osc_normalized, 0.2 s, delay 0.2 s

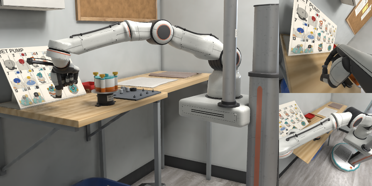R 513 595 911, 28 -13 -95, 73 -62 30, 1, tips 25 50 155, 26 80 156, 9 64 89, -14 61 79, -31 59 72. Base. Camera -777 1357 1174, 71 -68 -18, -70 -72 -2

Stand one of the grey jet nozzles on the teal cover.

[-0.007, -0.009, 0.009, -0.200, 0.077, 0.199, 1.00, 0.000, 0.000, 0.000, 0.000, 0.000, 0.000, 0.000, 0.000, 0.000, 0.000, 0.000, 0.000, 0.000, 0.000, 0.000, 0.000, 0.000, 0.000]
